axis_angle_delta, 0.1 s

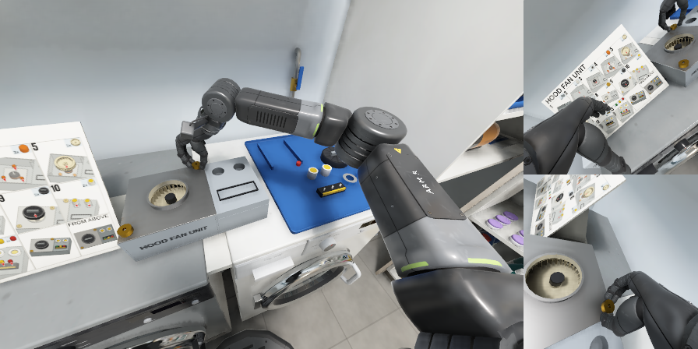R 581 1 113, 0 0 -100, 66 75 -1, 24, tips 16 28 124, 24 67 126, 6 68 125, -10 42 57, -22 42 51. L 331 422 204, 0 0 -100, -100 9 0, 96, tips 15 12 123, 21 -106 124, 4 -106 125, -13 -107 122, -28 -104 102. Base. Head -20 35. Camera 142 -28 444, 69 -28 -67, -34 -94 5

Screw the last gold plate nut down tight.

right position: 0.1 0.0 0.0; rotation: 0.02 0.00 1.00 24.7; gripper: 2.5; thumb: 0.0 -0.1 0.0; index: 0.0 0.0 0.0; middle: 0.0 0.0 0.0; ring: 0.0 0.0 0.1; little: 0.0 0.0 0.2
left position: 0.0 0.0 0.0
base: 0.0 0.0 0.0
